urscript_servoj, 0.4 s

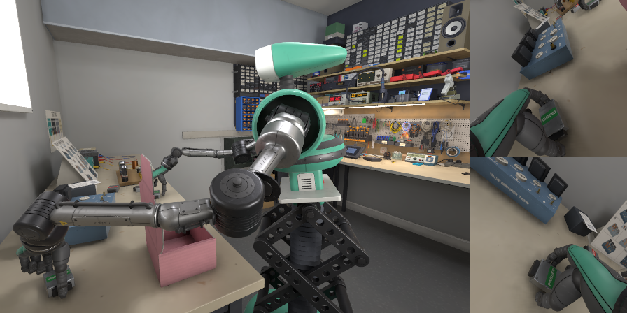R joints 61 20 -51 67 50 -57 -1, 658 -68 16, 2 1 -100, 83 56 2, 55, tips 15 12 124, 24 82 126, 7 82 125, -10 40 66, -21 39 60. L joints 29 61 -12 68 90 -63 -51, 534 502 21, 4 -2 -100, -86 51 -5, 84, tips 15 2 125, 23 -97 126, 6 -97 126, -10 -40 66, -21 -39 60. Torso joints 233. Base. Camera 44 848 371, 23 -96 -17, -97 -23 -1
servoj([1.0709, 0.3524, -0.8958, 1.1701, 0.8713, -0.9996, -0.0193]) # right
rq_move(109) # right
set_thumb([0.015, 0.012, 0.124]) # right
set_index([0.024, 0.082, 0.126]) # right
set_middle([0.007, 0.082, 0.125]) # right
set_ring([-0.010, 0.040, 0.066]) # right
set_little([-0.021, 0.039, 0.060]) # right
servoj([0.5132, 1.0602, -0.2091, 1.1936, 1.5746, -1.1021, -0.8942]) # left
rq_move(32) # left
set_thumb([0.015, 0.002, 0.125]) # left
set_index([0.023, -0.097, 0.126]) # left
set_middle([0.006, -0.097, 0.126]) # left
set_ring([-0.010, -0.040, 0.066]) # left
set_little([-0.021, -0.039, 0.060]) # left
set_torso([0.233])
set_base([0.000, 0.000, 0.0000])

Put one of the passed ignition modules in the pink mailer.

rq_move(174) # right
set_thumb([0.016, 0.021, 0.124]) # right
set_index([0.024, 0.074, 0.125]) # right
set_middle([0.006, 0.073, 0.125]) # right
set_ring([-0.010, 0.040, 0.065]) # right
rq_move(96) # left
set_thumb([0.015, -0.013, 0.124]) # left
set_index([0.024, -0.090, 0.126]) # left
set_middle([0.006, -0.089, 0.125]) # left
set_ring([-0.010, -0.040, 0.065]) # left
set_little([-0.021, -0.039, 0.059]) # left
set_base([0.000, 0.000, 0.0001])
